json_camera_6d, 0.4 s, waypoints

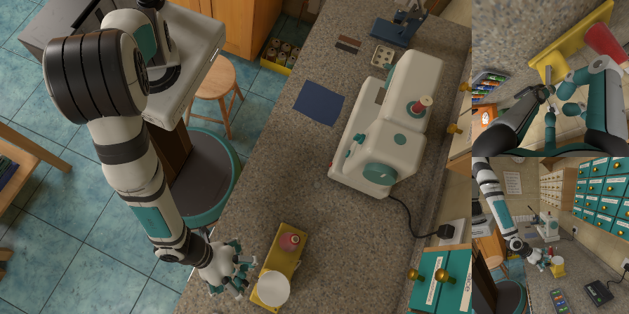R 16 311 826, 60 52 61, 67 8 -74, 21, tips 0 3 145, 26 -9 108, 16 21 108, -16 22 108, -25 -8 108. Camera 1013, 0 -33 -94
{"arm": {"position": [0.016, 0.311, 0.826], "rotation": [0.427, -0.852, 0.301, 0.672, 0.077, -0.736], "gripper": 0.021, "thumb": [0.000, 0.003, 0.145], "index": [0.026, -0.009, 0.108], "middle": [0.016, 0.021, 0.108], "ring": [-0.016, 0.022, 0.108], "little": [-0.025, -0.008, 0.108]}}

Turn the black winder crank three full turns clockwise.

{"arm": {"position": [-0.004, 0.359, 0.841], "rotation": [0.423, -0.853, 0.306, 0.678, 0.073, -0.732], "gripper": 0.022, "thumb": [0.000, 0.004, 0.145], "index": [0.026, -0.009, 0.108], "middle": [0.016, 0.022, 0.109], "ring": [-0.015, 0.022, 0.108], "little": [-0.026, -0.008, 0.109]}}
